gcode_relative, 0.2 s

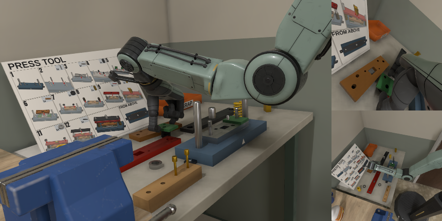R 499 387 29, 0 0 -100, 80 -60 0, 33, tips 22 20 132, 22 92 134, 8 53 79, -13 50 70. Base. Camera -389 382 306, 97 0 -24, -2 -100 -8

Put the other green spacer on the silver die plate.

G91 G1 X0.0 Y0.0 Z0.7 A0.0 B0.0 C0.0 S34.2
M100 (thumb) -0.7 1.0 0.1
M100 (middle) 0.0 -0.8 3.3
M100 (ring) 0.1 -0.6 3.2
